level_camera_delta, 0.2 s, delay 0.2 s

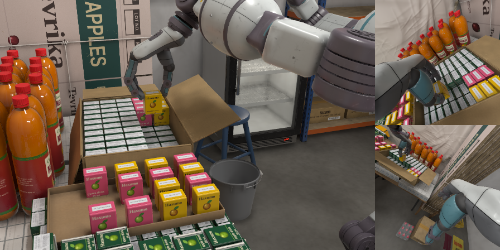R 170 196 1429, 0 100 0, -96 0 -26, 119, tips 21 -14 152, 30 130 154, 6 130 155. L -97 337 970, -2 100 -1, 97 2 26, 42, tips 20 -22 153, 33 -85 154, 9 -84 155. Base. Camera 622, 0 41 91, 100 0 0

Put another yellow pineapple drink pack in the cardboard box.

R500499500500500500500t500500500 L504509561500501501485t500490499i500504499m500506498 B500500500
